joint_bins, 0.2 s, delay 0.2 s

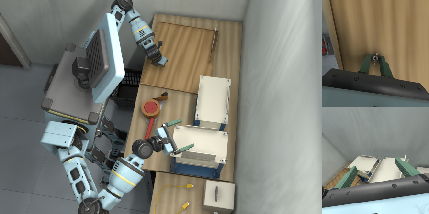R joints 112 56 -79 124 -126 40 58, 526 -117 409, 75 61 -26, 60 -79 -14, 110. L joints 73 93 -92 133 -133 73 122, 277 481 21, 13 32 -94, 94 -34 1, 26. Torso joints 485. Base. Camera 580 -702 1778, -12 45 -89, 98 22 -2

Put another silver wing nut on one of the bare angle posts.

128 128 128 128 128 128 128 254 128 128 128 128 128 128 128 0 128 128 128 128
